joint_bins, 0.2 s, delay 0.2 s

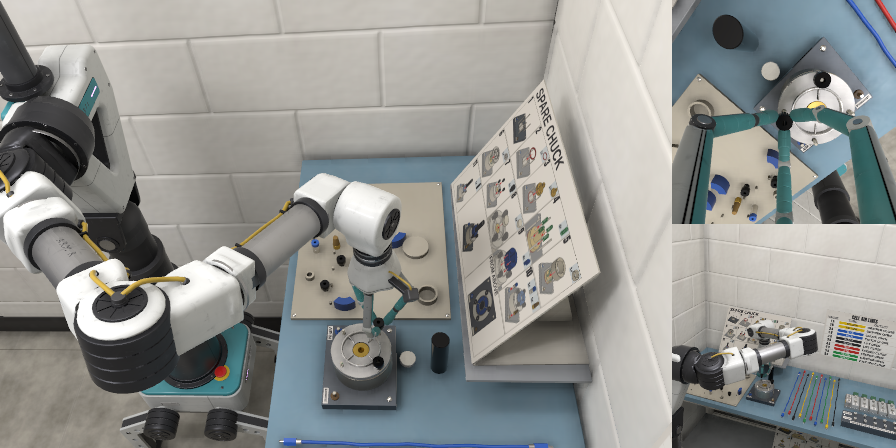R joints 106 50 -115 113 94 -75 -135, 548 -239 106, 0 0 -100, -97 -25 0, 15, tips 0 -14 199, 13 7 199, -11 7 199. Torso joints 411. Base. Camera 591 -821 1073, -10 64 -76, 99 5 -9

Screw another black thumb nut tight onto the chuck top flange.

126 128 128 128 126 129 129 0 128 128 128 128 128 128 128 128 128 128 128 128 128
